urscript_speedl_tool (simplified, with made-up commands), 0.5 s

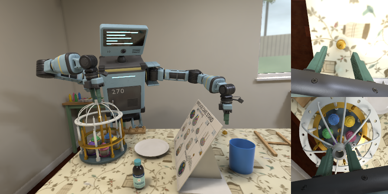R -278 161 831, 6 100 7, 86 -2 -51, 27. L 505 380 963, 1 100 1, -34 1 -94, 52. Base. Camera 470, -1 19 98, 100 6 0

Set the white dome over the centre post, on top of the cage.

right: speedl(in_tool([0.001, 0.005, 0.010, 0.05, -0.02, 0.05]), a=5)
right: rq_move(254)
left: speedl(in_tool([0.000, 0.000, 0.000, 0.00, 0.00, 0.00]), a=5)
left: rq_move(133)
set_base([0.000, 0.000, 0.000])
